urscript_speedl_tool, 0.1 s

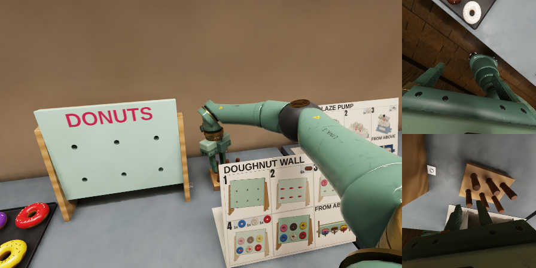R 68 519 509, 16 96 -22, 76 2 65, 34. L -416 306 -23, 0 100 0, 83 0 56, 110. Base. Head -34 36. Camera 626, 0 59 81, 100 0 0

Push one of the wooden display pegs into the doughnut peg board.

speedl(in_tool([0.002, 0.002, 0.087, 0.00, 0.00, 0.00]), a=5) # right
rq_move(176) # right
speedl(in_tool([0.000, 0.000, 0.000, 0.00, 0.00, 0.00]), a=5) # left
rq_move(0) # left
set_base([0.000, 0.000, 0.00])
set_head([0.00, 0.00])
